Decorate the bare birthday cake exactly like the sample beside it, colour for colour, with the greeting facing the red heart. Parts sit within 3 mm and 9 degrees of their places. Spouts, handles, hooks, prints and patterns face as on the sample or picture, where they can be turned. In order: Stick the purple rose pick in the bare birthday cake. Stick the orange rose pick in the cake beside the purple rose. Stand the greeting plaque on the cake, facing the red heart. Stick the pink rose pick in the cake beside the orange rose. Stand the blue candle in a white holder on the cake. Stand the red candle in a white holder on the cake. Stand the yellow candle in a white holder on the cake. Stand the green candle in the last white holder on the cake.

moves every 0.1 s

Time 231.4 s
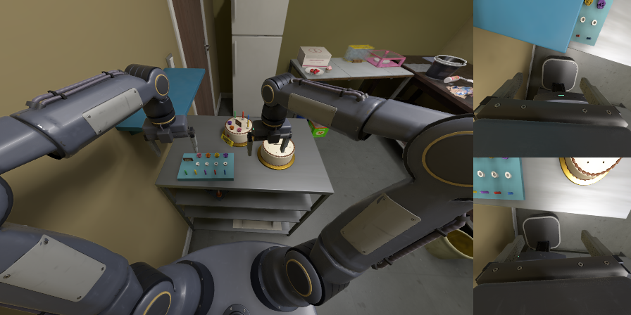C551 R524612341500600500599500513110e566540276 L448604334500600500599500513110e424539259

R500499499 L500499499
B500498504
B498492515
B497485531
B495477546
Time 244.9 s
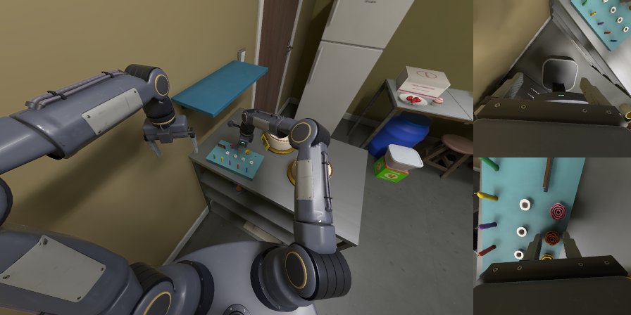C551 R502670398479598504519500598040e551585332 L448604333500600500599500513110e424539259

R500499499
R500499499500500500460
hold
hold
hold
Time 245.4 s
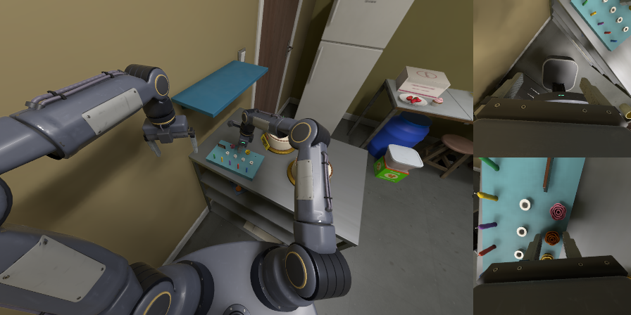C551 R502670398479598504519500598033e551585332 L448604333500600500599500513110e424539259

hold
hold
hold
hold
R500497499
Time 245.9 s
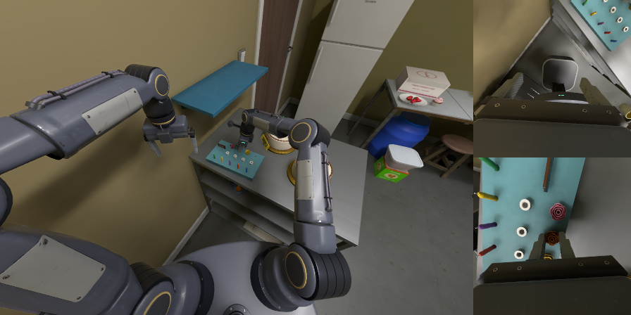C551 R502670398479598504519500598025e551585332 L448604333500600500599500513110e424539259

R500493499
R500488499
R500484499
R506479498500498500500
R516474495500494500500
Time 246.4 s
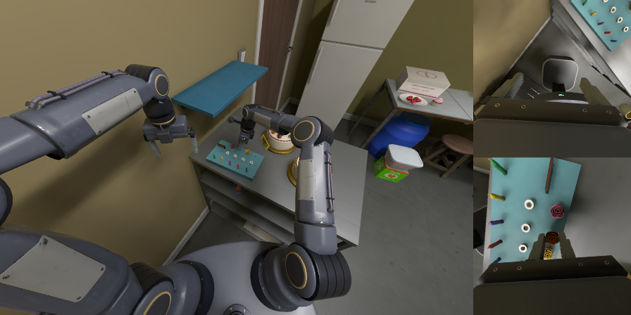C551 R503662398479598504517500599026e552582330 L448604333500600500599500513110e424539259

R529472491500491500500
R541473487500489500500
R548478485499489500500
R552482485499489500500
R552485485500489500500
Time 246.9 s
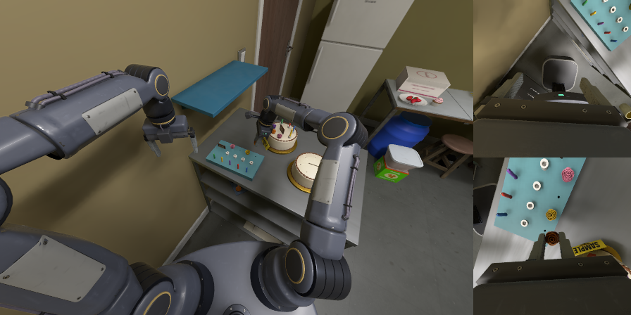C551 R525651391479598500498500600025e566574322 L448604333500600500599500513110e424539259

R552487485500488500500
R552488485500488500500e529495483
R552489485500489500500e528497483
R554490484500489499500
R554491484500489499500
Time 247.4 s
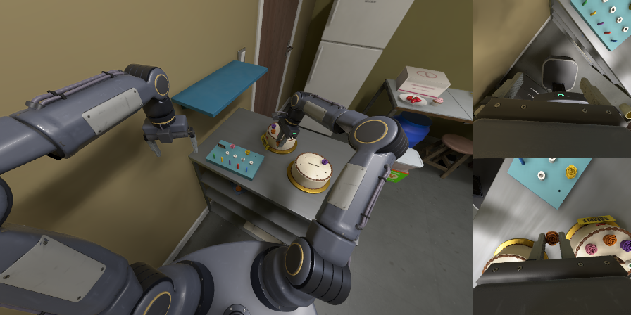C551 R553645384480598496477500597025e580570313 L448604333500600500599500513110e424539259

R554492484500489500500
R554494485500489500500
R554495485500488500500
R554496485500488500500
R552498485500489499500
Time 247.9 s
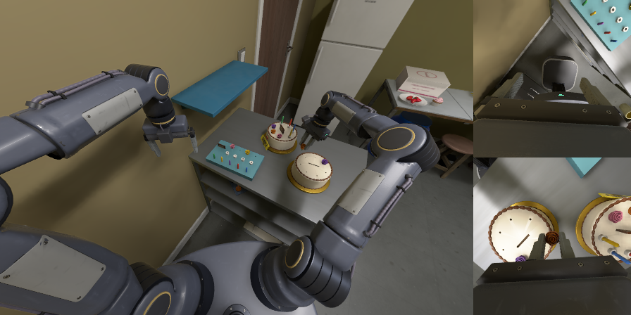C551 R580643377480598492458499591025e590569305 L448604333500600500599500513110e424539259

R551502485500489499500
R541506487500490499500
R526510491500492500500
R513509495500494500500
R504505498
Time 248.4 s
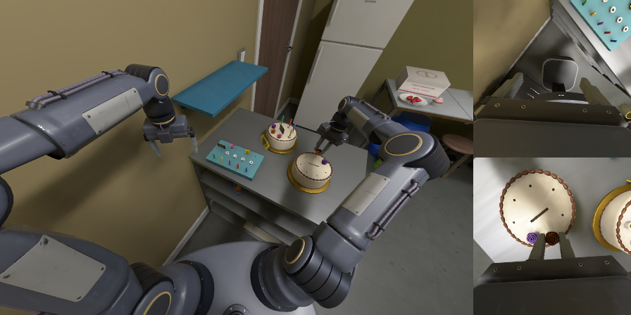C551 R596647372482598489446499584025e595573303 L448604333500600500599500513110e424539259

hold
hold
hold
hold
hold
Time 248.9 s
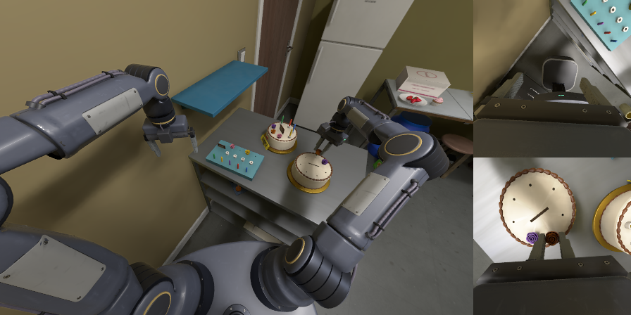C551 R596647373482598489446499584025e596573303 L448604333500600500599500513110e424539259

hold
hold
R498503499
R498507499500499499500
R498509499
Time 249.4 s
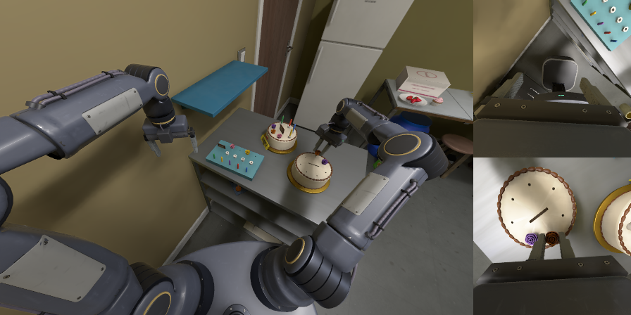C551 R595649373483598489445500584025e596573303 L448604333500600500599500513110e424539259

R499508499
R499509498
R500511498
R499513499
R499514499
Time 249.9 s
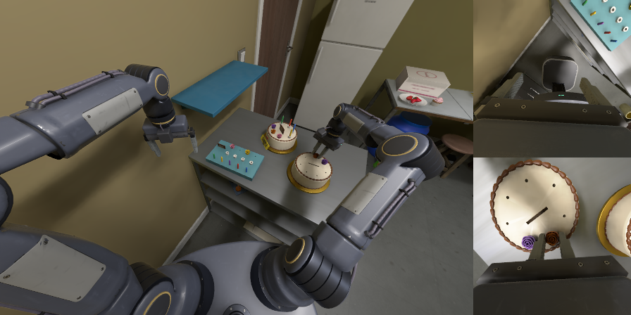C551 R595655373483598489445500583025e596575304 L448604334500600500599500513110e424539259

R499509499
hold
hold
hold
R499501499
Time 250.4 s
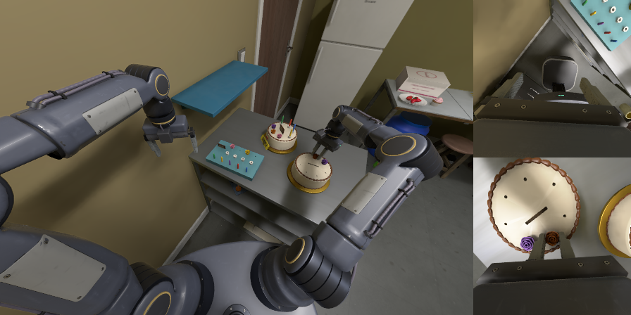C551 R595656373483598489445500583025e597576305 L448604334500600500599500513110e424539259

R499500499500500500514
hold
hold
hold
hold
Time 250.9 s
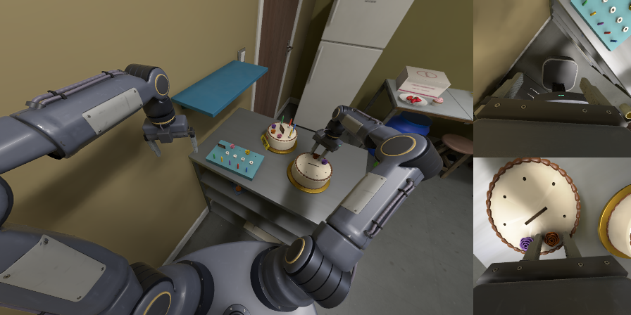C551 R595656373483598489445500583039e597576304 L448604334500600500599500513110e424539259

R499494499
R499489499
R499485499
R497483500500501500500
R484483503499505502500
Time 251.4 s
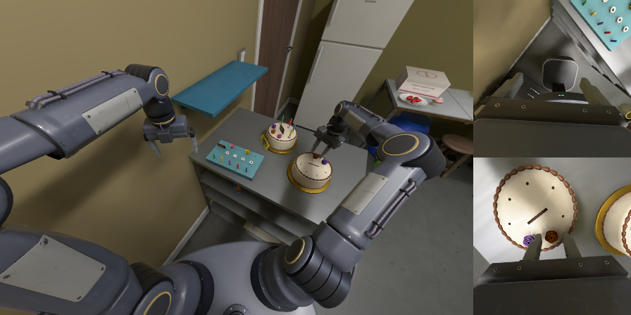C551 R594650373483598489446500584039e596574304 L448604333500600500599500513110e424539259

R469485506498509503478
R454490510498512503500
R447494511498512503500
R444497512499513504500e489501511
R444499513499513504500
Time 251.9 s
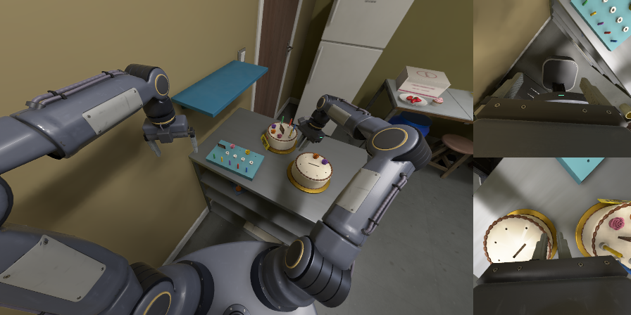C551 R570647379475596490465500594017e590572307 L448604333500600500599500513110e424539259

R445501513499513504500
R445501513499513504500
R445502512499513504500
R445503512500513505500
R445503513500513505500
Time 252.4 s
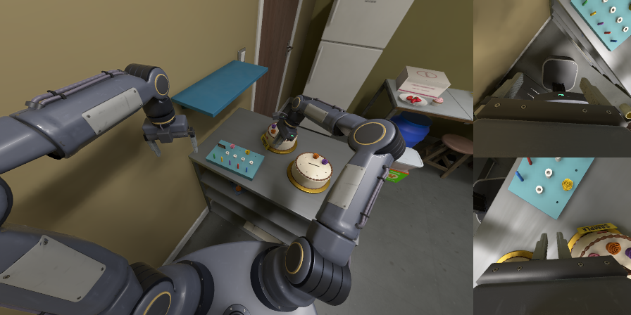C551 R542648386466594496488500599017e582573314 L448604333500600500599500513110e424539259

R444503513500513504500
R445504513500513504500
R445505513501513504500
R446505514501513504500
R444505514501514504500
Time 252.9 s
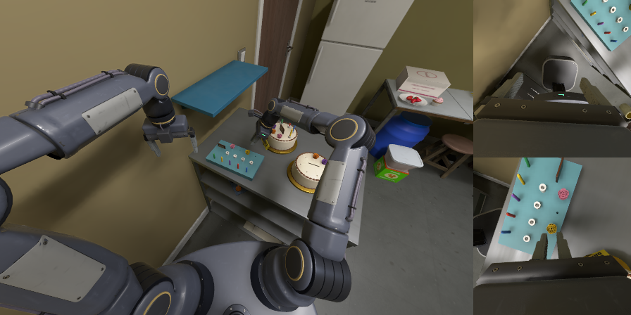C551 R514651393460591504511500599017e571575321 L448604333500600500599500513110e424539259

R445506514501514505500
R446507514501513505500
R446508514501513504500
R446509514502513504500
R450510513502513504500
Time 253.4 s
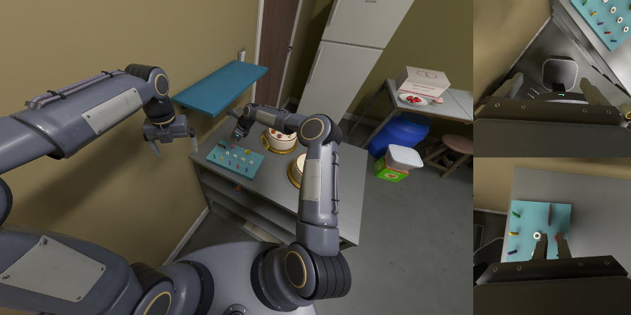C551 R486656401455588516534500594017e555579328 L448604333500600500599500513110e424539259

R455512512502513504500
R468514508502511503500
R482513504502508502500
R493509501
hold
